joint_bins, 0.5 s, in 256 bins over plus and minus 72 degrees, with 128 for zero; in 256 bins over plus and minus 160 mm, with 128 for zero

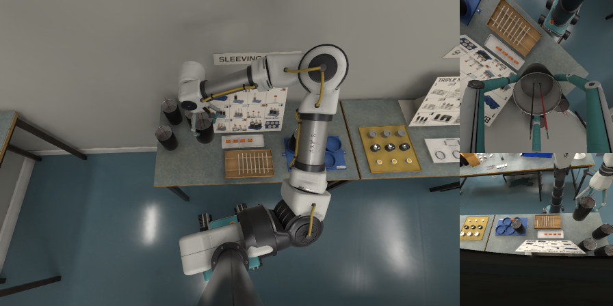R joints 130 20 -121 112 121 -65 -13, 500 -11 345, 0 1 -100, 4 100 1, 83, tips 0 -46 199, 42 25 200, -41 25 200. Torso joints 438. Base. Camera 37 -18 1157, 35 -9 -93, -24 -97 0

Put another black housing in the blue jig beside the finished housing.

142 159 117 145 125 119 126 99 128 128 128 128 128 128 128 128 128 129 128 128 128
